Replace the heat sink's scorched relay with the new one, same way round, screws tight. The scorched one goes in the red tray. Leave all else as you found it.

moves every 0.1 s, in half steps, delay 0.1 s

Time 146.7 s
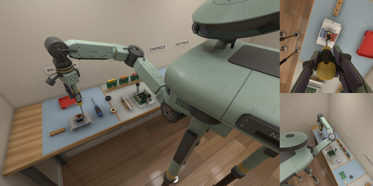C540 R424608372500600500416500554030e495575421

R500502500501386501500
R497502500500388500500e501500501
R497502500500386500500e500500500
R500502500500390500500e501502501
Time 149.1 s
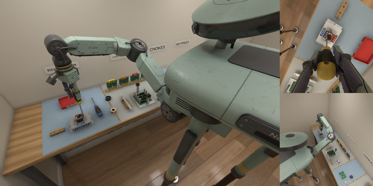C540 R424607372500600500419500559030e498566419

R500500500500612500500e501498499
R500500500500614500500e499502501
R500500500500612500500e500498500
R499500499500612500500e500502500
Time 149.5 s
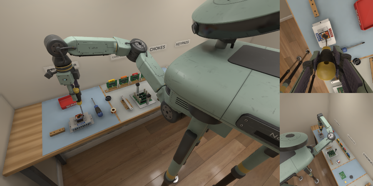C540 R424607372500600500491500600030e498566419

R500500500501614501500e501498499
R500500500501612501500e500502500
R500500500500614500500e503498500
R500500500499612501500e499502501
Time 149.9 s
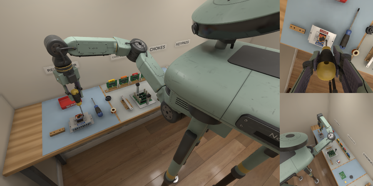C540 R424607372500600500570500571030e498566418

R500500500500610500500e501498501
R500500500500610500500e500502500
R500500500500606500500e500500500
R500506500500564500500
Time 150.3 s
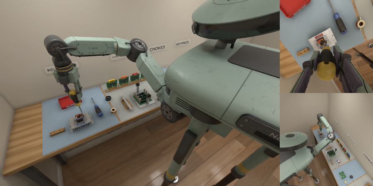C540 R424607372500600500600500495030e498566419

R500510500500516500500
R500508500500456500500
R500504500500410500500
R500502500500390500500
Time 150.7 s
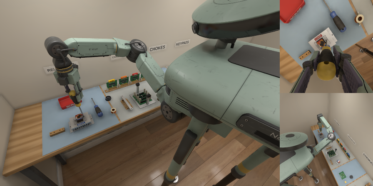C540 R424608372500600500600500501030e498567419

R500502500500388500500
R500502500500388500500
R500502500500388500500
R500502500500388500500
